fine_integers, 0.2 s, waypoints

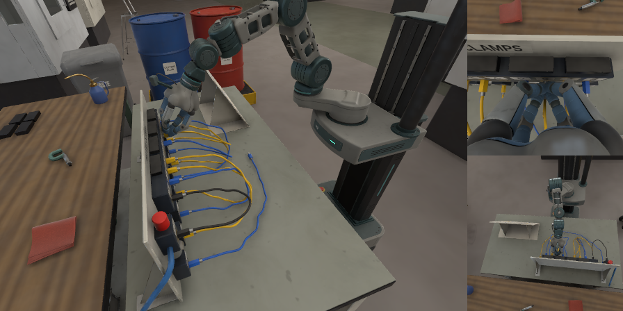R 745 -21 224, 58 2 -82, -55 -73 -41, 1, tips 0 -6 157, 10 0 159, 0 14 160, -14 0 160. Base. Camera 693 653 632, -18 -74 -65, -96 28 -6
74489,-2062,22371,-25928,10091,-8120,84,0,-578,15727,986,0,15871,0,1406,15996,-1386,0,16010,0,0,0

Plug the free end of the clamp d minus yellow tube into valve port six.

75500,-2041,22371,-25871,10087,-8211,0,0,2087,13847,-2982,0,12597,0,-2958,12569,3010,0,12554,-1,0,-1
